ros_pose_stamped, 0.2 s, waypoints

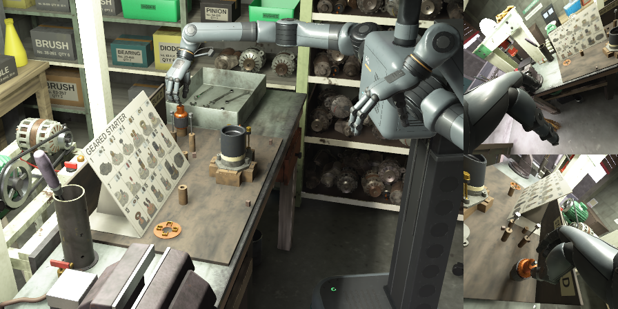R 704 -403 967, 2 2 -100, 60 80 3, 34, tips 17 22 124, 26 72 125, 6 72 125, -13 40 67. L 248 422 1249, 0 1 -100, -100 0 0, 96, tips 17 13 122, 29 -106 123, 6 -107 125, -18 -107 121. Base. Camera 677 1584 1848, -7 -87 -49, -100 8 -1
right_pose: {position: {x: 0.7042, y: -0.4028, z: 0.9665}, orientation: {x: 0.318, y: 0.948, z: 0.012, w: 0.006}}
right_gripper: {position: 0.0337}
right_thumb: {thumb_x: 0.0168, thumb_y: 0.0219, thumb_z: 0.1237}
right_index: {index_x: 0.0258, index_y: 0.0722, index_z: 0.1248}
right_middle: {middle_x: 0.0056, middle_y: 0.0718, middle_z: 0.1246}
right_ring: {ring_x: -0.0131, ring_y: 0.0401, ring_z: 0.0668}
left_pose: {position: {x: 0.2483, y: 0.4224, z: 1.2489}, orientation: {x: -0.707, y: 0.707, z: 0.004, w: 0.001}}
left_gripper: {position: 0.0960}
left_thumb: {thumb_x: 0.0169, thumb_y: 0.0127, thumb_z: 0.1220}
left_index: {index_x: 0.0291, index_y: -0.1060, index_z: 0.1235}
left_middle: {middle_x: 0.0056, middle_y: -0.1069, middle_z: 0.1246}
left_ring: {ring_x: -0.0180, ring_y: -0.1070, ring_z: 0.1210}
base: {forward: 0.0000, left: 0.0000, turn_left: 0.000}

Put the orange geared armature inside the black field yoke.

right_pose: {position: {x: 0.7045, y: -0.4030, z: 0.9663}, orientation: {x: 0.319, y: 0.948, z: 0.011, w: 0.006}}
right_thumb: {thumb_x: 0.0167, thumb_y: 0.0215, thumb_z: 0.1238}
right_index: {index_x: 0.0257, index_y: 0.0723, index_z: 0.1247}
right_middle: {middle_x: 0.0056, middle_y: 0.0723, middle_z: 0.1239}
right_ring: {ring_x: -0.0131, ring_y: 0.0401, ring_z: 0.0673}
left_pose: {position: {x: 0.2487, y: 0.4224, z: 1.2488}, orientation: {x: -0.707, y: 0.707, z: 0.004, w: 0.001}}
base: {forward: 0.0001, left: 0.0000, turn_left: 0.000}
